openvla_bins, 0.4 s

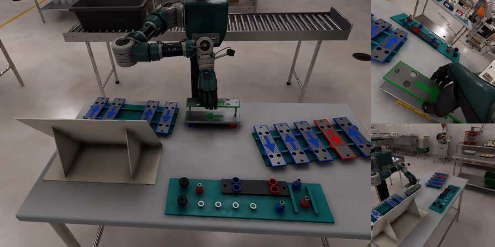R 116 -90 1053, 16 74 65, -4 66 -75, 51, tips 15 12 124, 21 78 125, 4 78 125, -12 78 122, -28 74 109. Base. Camera 751, -4 -75 -66

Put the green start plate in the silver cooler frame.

131 153 151 129 129 127 94 128 128 128 128 128 128 128 128 128 128 128 128 128 128 128 128 128 128
